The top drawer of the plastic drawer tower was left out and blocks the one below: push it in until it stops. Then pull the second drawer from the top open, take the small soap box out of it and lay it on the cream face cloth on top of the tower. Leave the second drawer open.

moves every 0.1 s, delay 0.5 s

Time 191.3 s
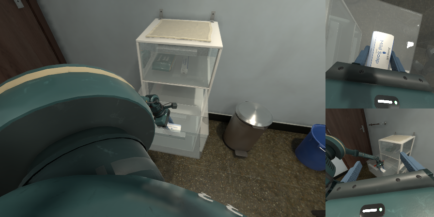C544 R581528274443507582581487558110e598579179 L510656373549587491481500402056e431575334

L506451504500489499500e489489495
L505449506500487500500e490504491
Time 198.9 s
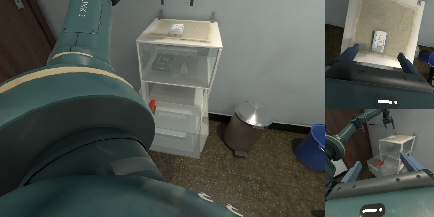C544 R581528274443507582581487558110e598579179 L512526433511586550598500478110e464502347

done
